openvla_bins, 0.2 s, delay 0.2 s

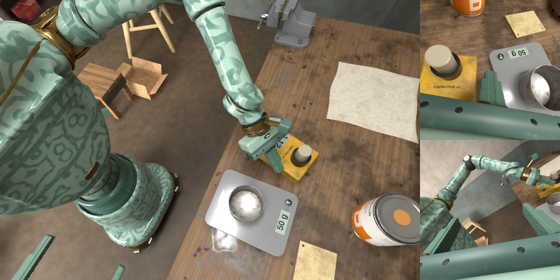R -201 187 364, 36 -82 45, 89 45 10, 110. L 178 71 606, 49 79 37, -78 59 -22, 0. Camera 674, -9 -45 -89

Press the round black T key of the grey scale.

128 128 128 128 128 128 255 128 132 127 129 130 132 0
